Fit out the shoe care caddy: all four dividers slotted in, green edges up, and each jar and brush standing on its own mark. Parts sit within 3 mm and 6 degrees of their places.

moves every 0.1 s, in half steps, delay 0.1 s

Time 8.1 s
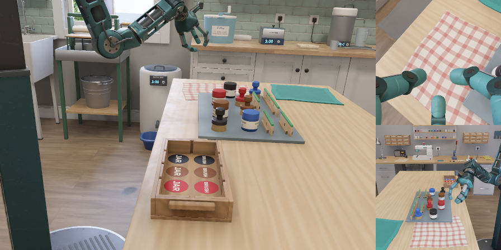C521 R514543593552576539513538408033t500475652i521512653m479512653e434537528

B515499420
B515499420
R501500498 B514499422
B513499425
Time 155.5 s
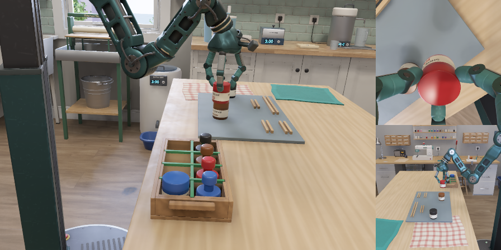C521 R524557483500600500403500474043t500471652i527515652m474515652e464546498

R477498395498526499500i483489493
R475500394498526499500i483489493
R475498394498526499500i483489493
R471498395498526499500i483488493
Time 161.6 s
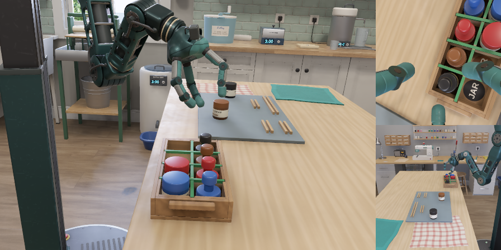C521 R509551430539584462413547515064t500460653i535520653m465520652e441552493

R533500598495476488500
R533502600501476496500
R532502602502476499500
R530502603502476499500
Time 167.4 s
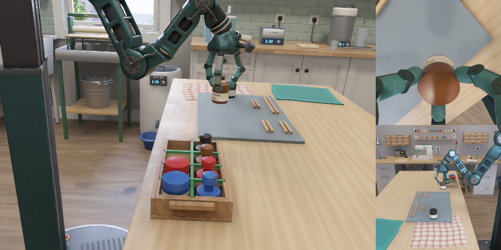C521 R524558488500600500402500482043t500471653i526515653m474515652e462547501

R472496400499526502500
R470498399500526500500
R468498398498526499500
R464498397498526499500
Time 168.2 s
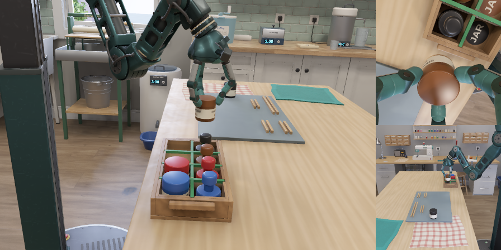C521 R509557444500600500402500521043t500471653i526515653m474515652e457543482

R456506403498526499500
R454516409500524500500
R458524416500522500500
R468532438498516499500
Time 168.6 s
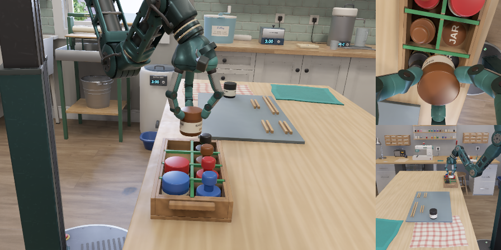C521 R500559423500600500408500539043t500471653i526515653m474515652e454541474

R480532463498510499500
R490520484
hold
hold
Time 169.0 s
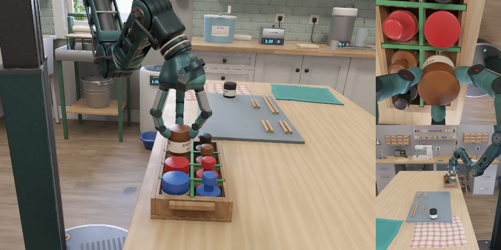C521 R495565414500600500412500547043t500471653i526515653m474515652e451540471

hold
hold
R499506504499500502500
R498512506
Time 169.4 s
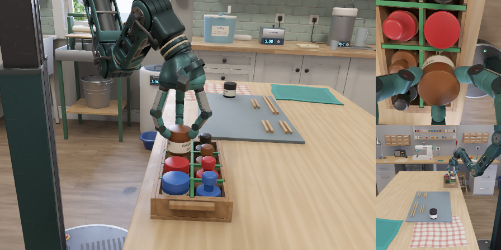C521 R495565414500600499412500547043t500471653i526515653m474515652e451541471

R500522506
R499530504
R499534502
R500534500
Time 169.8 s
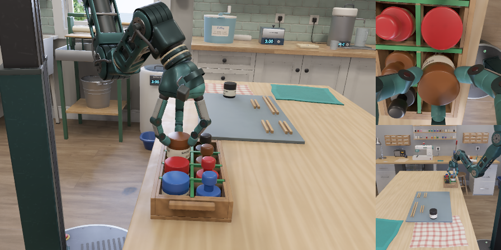C521 R495569415499600499412500547043t500471653i526515653m474515652e450542474

R500532500
R500528500
R500516500
hold
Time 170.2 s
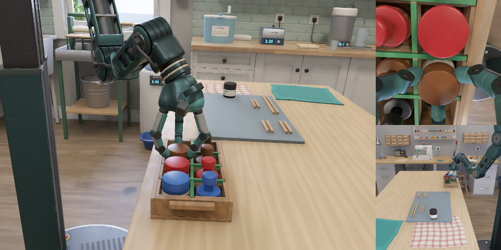C521 R495577415499600499412500547043t500471653i526515653m474515652e449544476

hold
Rt500507498i491494497m509496497
Rt500501500i499500500m501500500
Rt500499500i501500500m499500500
Rt500498500i501501500m499501500
Rt500498500i502501500m498501500
Rt500498500i502501500m498501500
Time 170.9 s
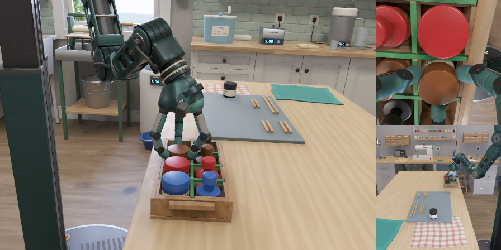C521 R495577415499600499412500547048t500468653i528516653m472516652e448544476

R500502500t500495500i505503500m495503500
Ri503502500m497502500
hold
hold
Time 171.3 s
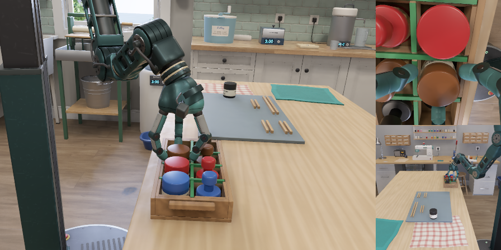C521 R495577415499600499412500547057t500463653i532518653m468518653e448544476

R500486500i500500499
R500464500
R504438507496498499500t500497500i503502500m497502500
R511418520491494495500
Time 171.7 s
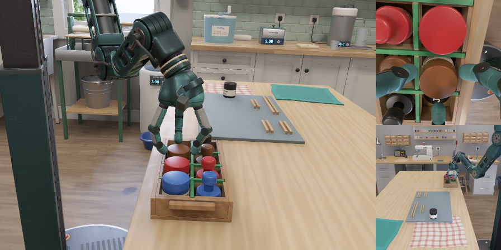C521 R495572415499600499412500547057t500463653i532518652m468518653e449543475

R520416537486488490500i503502500
R528432554482482484500
R532458566480478484500
R536482569479476481500
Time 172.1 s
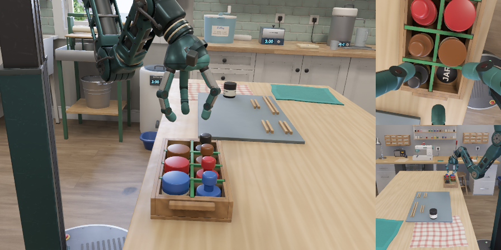C521 R500556423509599487408513537064t500460653i535520653m465520653e450544477

R536496569479476481500
R533502570479474479500
R533502572479474479500
R534502575481474480500
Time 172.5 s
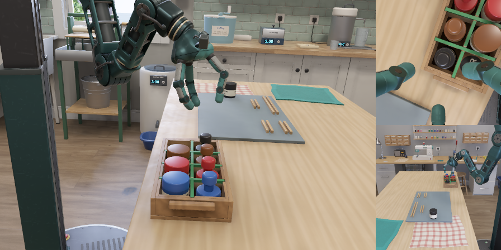C521 R508555438527593475406531516064t500460653i535520652m465520653e445551491

R535502579483474480500
R535502584484472478500
R536502588485470481500
R537502593488470484500
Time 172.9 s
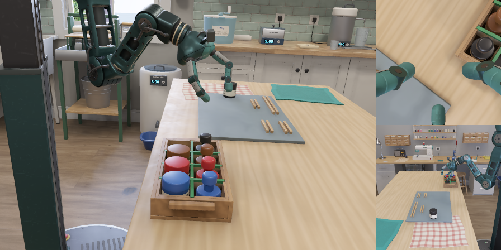C521 R516555456546584470411545492064t500460653i535520652m465520653e436555504

R538502597491470487500
R539504601495468494500
R538502603498468499500
R536500603498466501500
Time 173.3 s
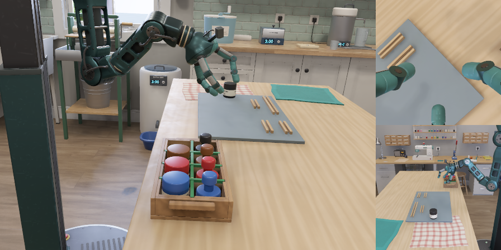C521 R525555477557579477419550469064t500460653i535520652m465520653e430556512

R534500604498466501500
R532500603498468501500
R529502605498468501500
R527502606498468501500
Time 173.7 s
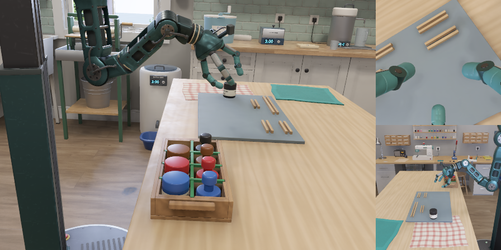C521 R532555500560579489428548449064t500460653i535520652m465520653e431556512

R525500606498468506500
R523500603498468514500
R523500599498470522500
R522498594498470527500
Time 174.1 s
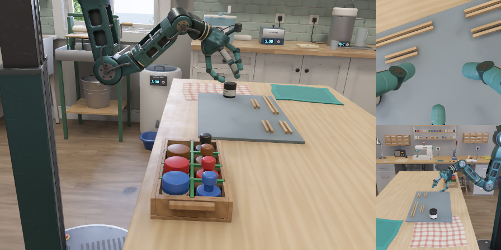C521 R537556523556583500439541433064t500460653i535520652m465520653e439555513

R519498589496472526500
R515498588496474528500
R512498585494474527500
R511498581494476527500
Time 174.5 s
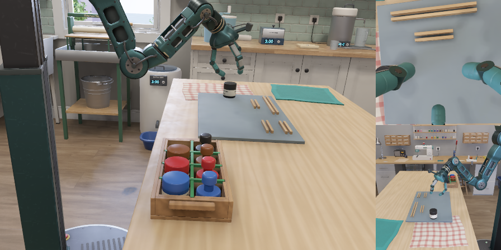C521 R540556543537593506446527420064t500460653i535520652m465520653e457550517

R512500579493476529500
R510502578491476529500
R509512576489476528500
R507528575489478528500
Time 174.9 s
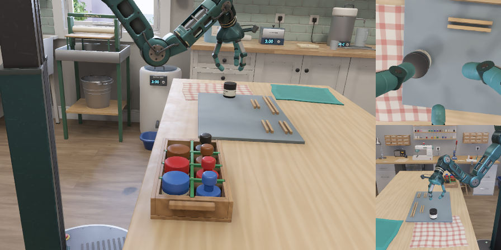C521 R542557560515599505458511410064t500460653i535520652m465520653e472541526

R504542562491482522500
R502550540494488513500
R501540519498494508500
R501520504
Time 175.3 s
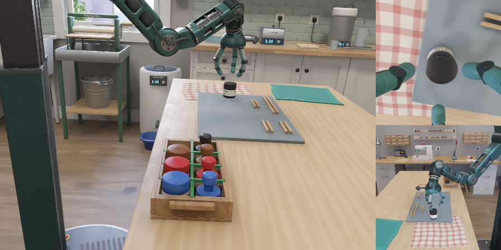C521 R542566571500600499468499405064t500460653i535520652m465520653e480534533

R500504500
hold
hold
R502518494501498498500
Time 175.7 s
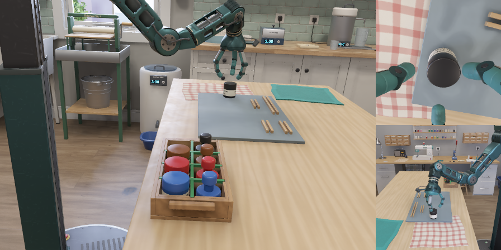C521 R542567571499600499468499405064t500460653i535520652m465520653e480534534

R503534489
R502542488
R502538494
R500524500
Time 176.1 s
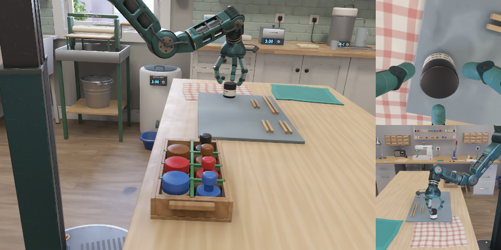C521 R543573570500600500469500405064t500460653i535520652m465520653e478536532

hold
hold
Rt500504499i498499500m503498500
Rt500506499i496497500m505497500
